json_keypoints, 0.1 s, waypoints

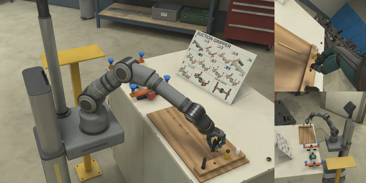R 444 -412 1013, 0 0 -100, 93 -36 0, 8, tips 12 27 104, 21 47 106, 5 48 105. Base. Camera -215 -1050 1885, 35 74 -57, 90 -43 1
{"arm": {"points": [443.9, -411.6, 1132.9, 431.2, -407.0, 1012.9, 457.0, -417.1, 1013.0], "thumb": [12.0, 27.0, 104.2], "index": [20.7, 47.0, 106.1], "middle": [5.0, 47.6, 104.8]}, "base": [0.0, 0.0, 0.000]}

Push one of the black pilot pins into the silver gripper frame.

{"arm": {"points": [443.0, -329.1, 1163.7, 433.6, -324.7, 1043.7, 452.2, -332.2, 1043.6], "thumb": [13.4, 31.1, 103.3], "index": [19.8, 43.5, 105.0], "middle": [5.0, 46.3, 105.0]}, "base": [0.7, -0.4, 0.000]}
